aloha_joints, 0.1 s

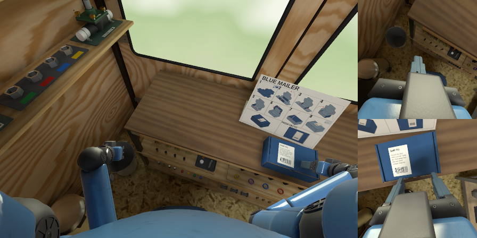R joints 66 4 115 19 -98 -39, 315 -577 167, 42 -16 -90, -36 -93 0, 70. L joints 14 -20 139 8 -89 -13, 390 266 183, 50 -1 -86, -1 -100 0, 0. Torso joints 706. Base. Head 0 56. Camera 99 1 860, 56 0 -83, 0 -100 0
[0.253, -0.356, 2.422, 0.131, -1.554, -0.227, 0.00, 1.156, 0.062, 2.000, 0.325, -1.719, -0.679, 0.75, 0.706, 0.000, 0.000, 0.000, 0.000, 0.977]

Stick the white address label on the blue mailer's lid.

[0.254, -0.356, 2.421, 0.132, -1.554, -0.228, 0.00, 1.239, 0.039, 2.023, 0.416, -1.670, -0.742, 0.75, 0.706, 0.000, 0.000, 0.000, 0.000, 0.977]
